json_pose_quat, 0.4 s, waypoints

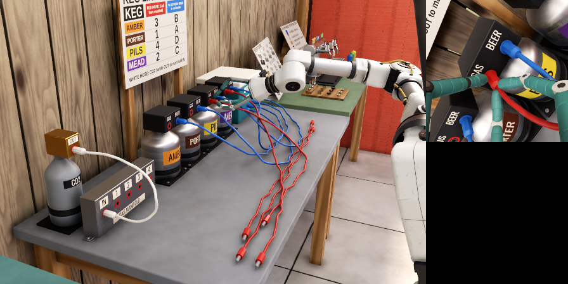R 796 -351 187, 91 7 -41, -40 -3 -91, 13, tips 0 -22 199, 9 3 193, -6 4 193. Base. Camera 35 956 643, 48 -80 -37, -86 -52 0
{"arm": {"position": [0.796, -0.351, 0.187], "rotation": [0.402, -0.614, 0.571, -0.369], "gripper": 0.013, "thumb": [0.000, -0.022, 0.199], "index": [0.009, 0.003, 0.193], "middle": [-0.006, 0.004, 0.193]}, "base": [0.000, 0.000, 0.000]}

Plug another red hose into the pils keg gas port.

{"arm": {"position": [0.788, -0.351, 0.185], "rotation": [0.406, -0.613, 0.567, -0.371], "gripper": 0.018, "index": [-0.011, -0.005, 0.187], "middle": [0.012, -0.005, 0.186]}, "base": [0.001, 0.000, 0.001]}
